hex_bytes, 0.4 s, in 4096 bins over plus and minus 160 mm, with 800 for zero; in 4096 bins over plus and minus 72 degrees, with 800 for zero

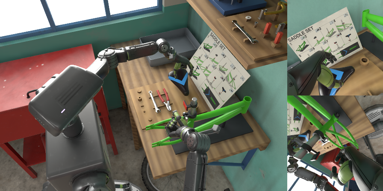R 80 835 615, -41 -10 90, -7 99 8, 8, tips 17 31 106, 18 63 108, 7 43 74, -10 40 66, -22 39 59. L 178 966 984, 7 97 -25, -97 1 -24, 68, tips 15 -5 124, 23 -89 126, 6 -89 125, -10 -40 66, -22 -39 60. Base. Camera 1898, -4 75 66, 100 5 0

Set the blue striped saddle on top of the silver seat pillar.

800800800800800800EB980080080080080080080080080080080080080080080071A7D79168068177FD497800800800800800800800800800800800800800800800800800800
